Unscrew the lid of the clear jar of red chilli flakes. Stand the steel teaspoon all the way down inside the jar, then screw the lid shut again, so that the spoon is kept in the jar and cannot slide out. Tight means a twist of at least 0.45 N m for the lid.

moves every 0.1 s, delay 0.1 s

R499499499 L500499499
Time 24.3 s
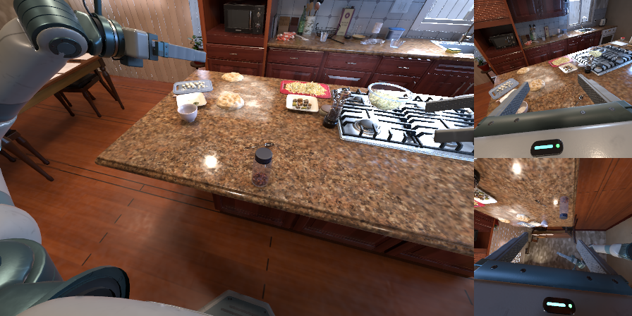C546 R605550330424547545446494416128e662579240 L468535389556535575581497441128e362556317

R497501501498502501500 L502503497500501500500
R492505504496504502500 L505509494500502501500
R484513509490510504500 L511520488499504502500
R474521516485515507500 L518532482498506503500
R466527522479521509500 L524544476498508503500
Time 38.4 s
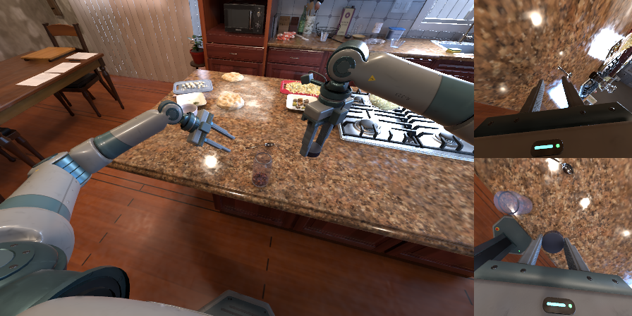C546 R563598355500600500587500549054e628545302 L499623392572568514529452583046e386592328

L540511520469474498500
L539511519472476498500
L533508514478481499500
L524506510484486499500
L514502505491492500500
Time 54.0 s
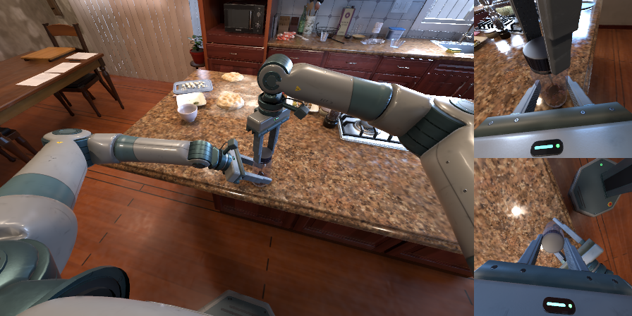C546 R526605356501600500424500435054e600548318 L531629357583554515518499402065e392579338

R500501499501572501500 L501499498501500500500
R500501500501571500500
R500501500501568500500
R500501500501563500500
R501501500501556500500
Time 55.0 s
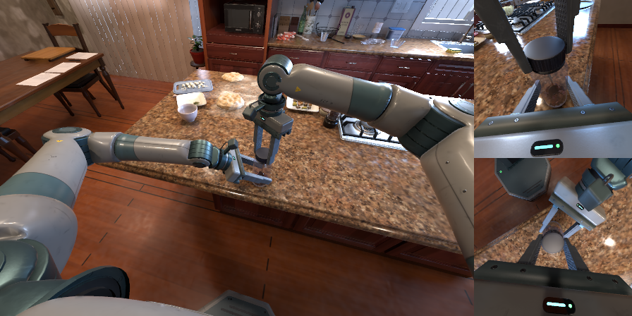C546 R526605355500600500441501581054e601548317 L532629357583554514517500401065e393578339

R501500500501510500500
hold
hold
hold
hold
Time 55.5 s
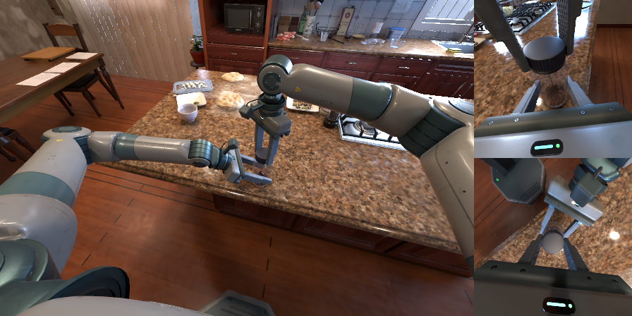C546 R526605355500600500452501588054e601548317 L532629357583554513516500401065e393578339

hold
hold
hold
hold
hold
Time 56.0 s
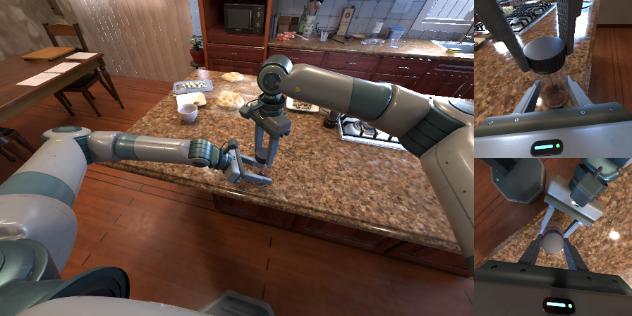C546 R526605355500600500452501588054e601548317 L532629357583554513516500401065e393577339

hold
hold
hold
hold
hold
hold
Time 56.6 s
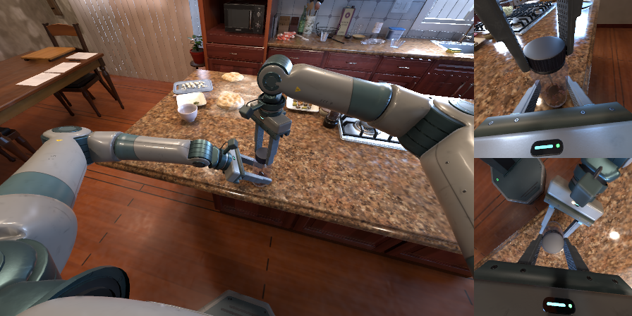C546 R526605355500600500452501588054e601548317 L532629357583554513516500401065e393577339

hold
hold
hold
hold
hold
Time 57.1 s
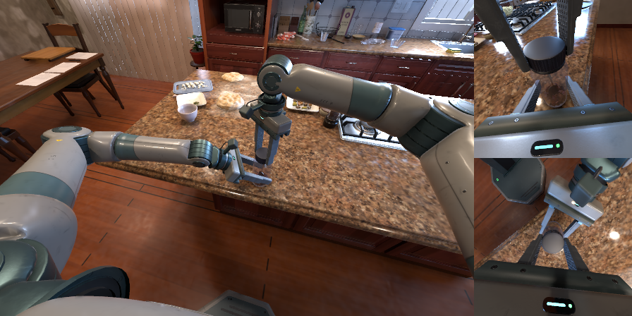C546 R526605355500600500452501588054e601548317 L532629357583554513516500401065e393577339

hold
hold
hold
hold
hold
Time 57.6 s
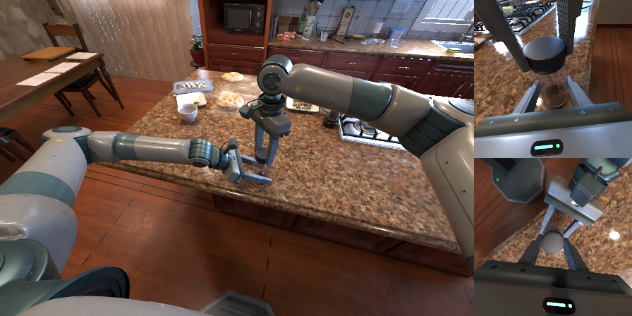C546 R526605355500600500452501588054e601548317 L532629357583554513516500401065e393578339

hold
hold
hold
hold
hold
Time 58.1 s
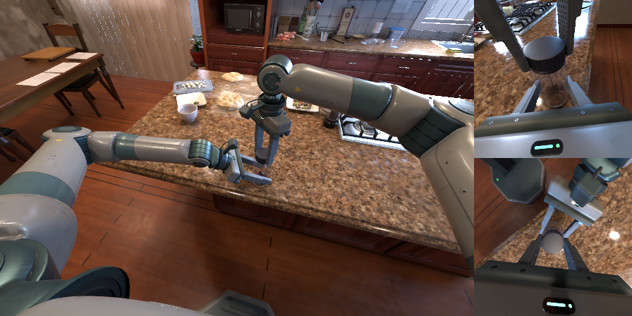C546 R526605355500600500452501588054e601548317 L532629357583554513516500401065e393577339

hold
hold
hold
hold
hold
hold
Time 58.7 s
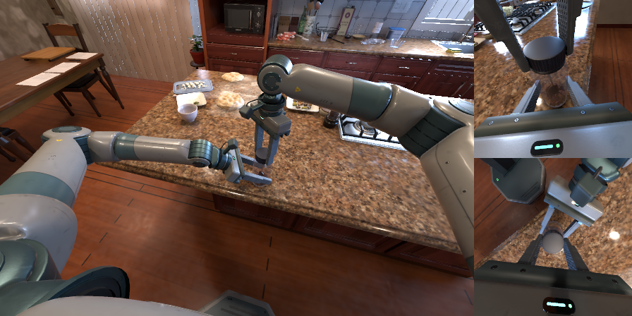C546 R526605355500600500452501588054e601548317 L532629357583554513516500401065e393578339

hold
hold
R501499499500500500500 L501499499500500500500
hold
hold
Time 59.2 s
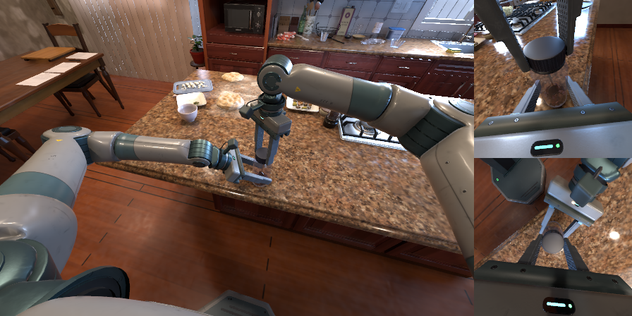C546 R526605355500600500452501588054e601548317 L532629357583554513516500401065e393577339

hold
hold
R501499498500500500520 L501499499500500500530
hold
hold
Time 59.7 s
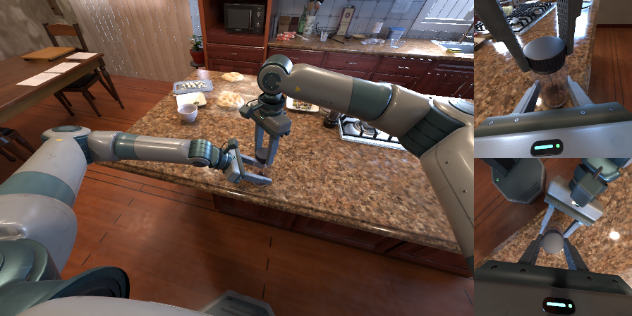C546 R526605355500600499452501588054e601548317 L532629357583554513516500401066e393577339

hold
R500497499 L498497498501498500500
R500493500501502500500 L493494497501497500500
R502487500 L484488495
R505479499503502501500 L472481493
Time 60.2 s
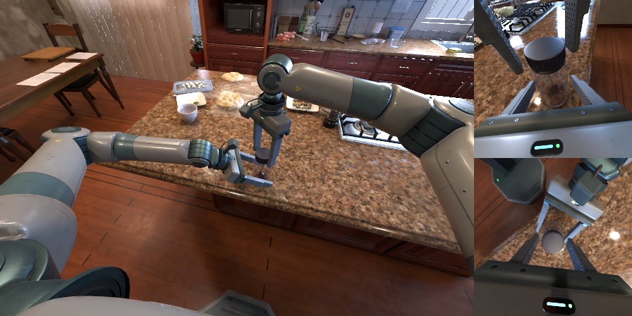C546 R526605355500600499452501588074e600548317 L531628356583554514517500401095e392578338

R510476497506501502500 L462474491
R518477495510500503500 L454469489
R527481493515500504500 L452467488
R534485491519500505500 L453467489
R538489490521500506500 L459471490
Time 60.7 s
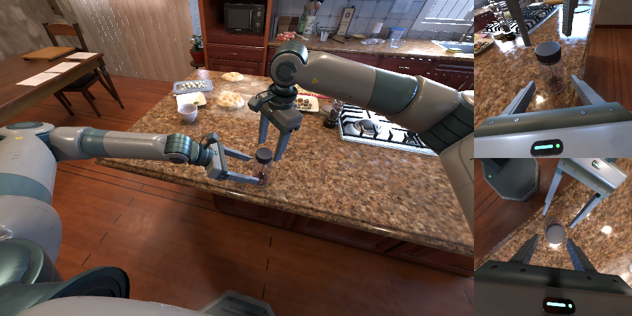C546 R529597355499600507454493588074e608544314 L518620354583554516519501402095e378568330

R540491489522500506500 L469477492
R540491489522500506500 L480485494
R541491490523500506500 L490492496
R540491490522500506500
R538491490521500506500
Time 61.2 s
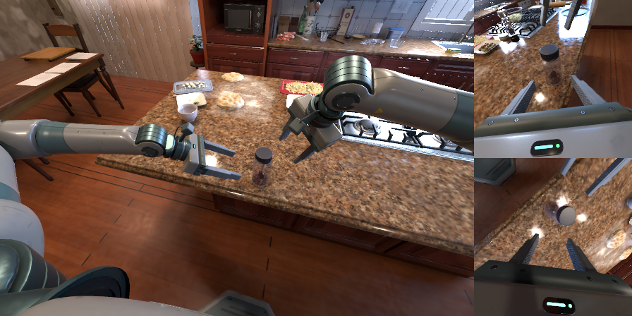C546 R545593352491593537455463582074e632547299 L503610352583554516519500402095e366558321

R533490490519500505500
R526493492514500504500
R517494494510500502500
R509497497505500501500 L500500499
hold
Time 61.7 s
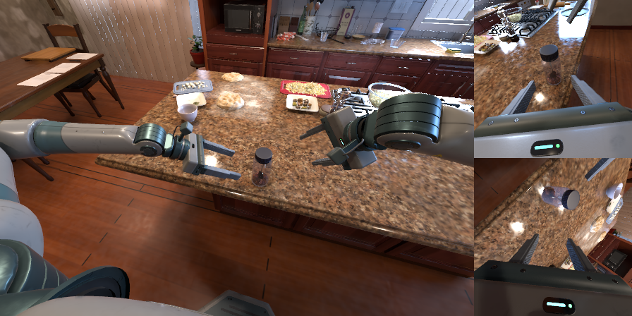C546 R559589348485578561459439568074e648553282 L503610351583554516518500402095e366558321

hold
hold
hold
hold
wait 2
L501499498
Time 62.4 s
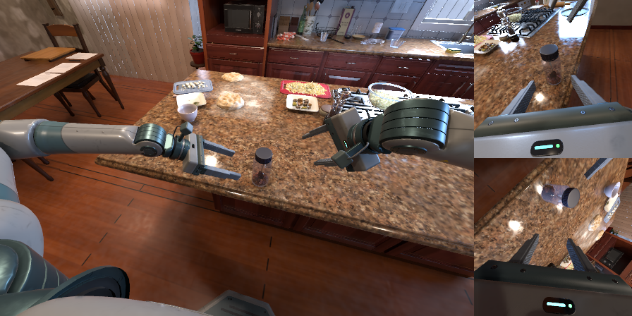C546 R559589348484577562459438567074e649554280 L503610352583554516518500402095e366558321

hold
hold
hold
hold
hold
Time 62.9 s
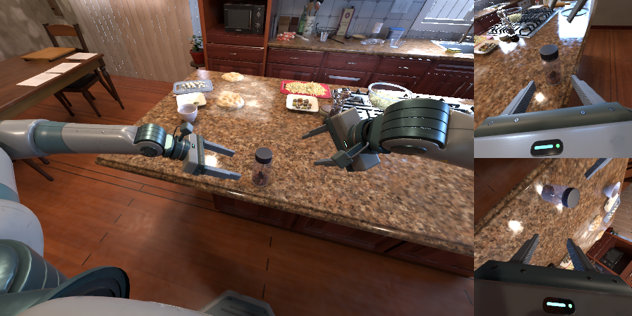C546 R559589348484577562459438567074e649554280 L503610351583554516518500402095e366558321

hold
hold
hold
hold
hold
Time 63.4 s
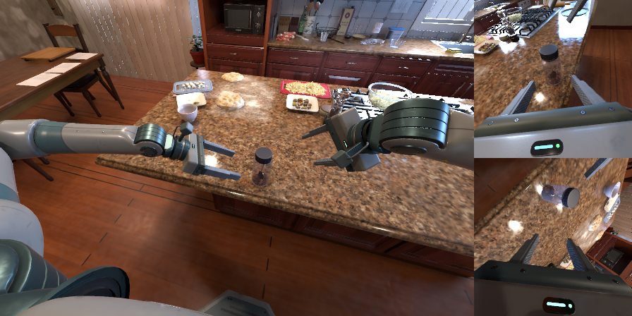C546 R559589348484577562459438567074e649554280 L503610351583554516518500402095e366558321

hold
hold
hold
hold
hold
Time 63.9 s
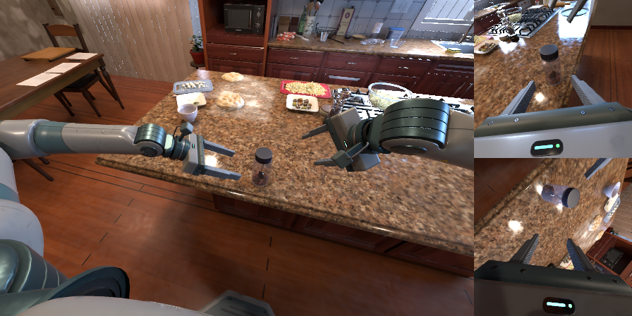C546 R559589348484577562459438567074e649554280 L503610351583554516518500402095e366558321

hold
hold
hold
hold
hold
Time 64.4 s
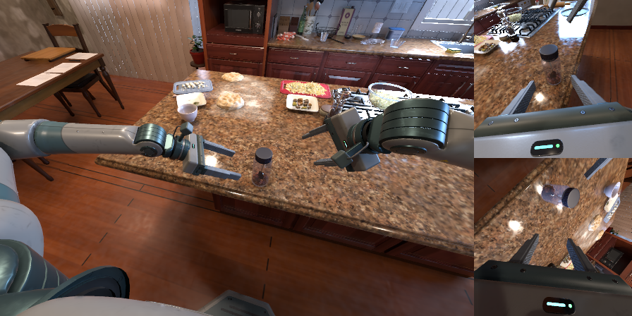C546 R559589348484577562459438567074e649554280 L503610351583554516518500402095e366558321

done
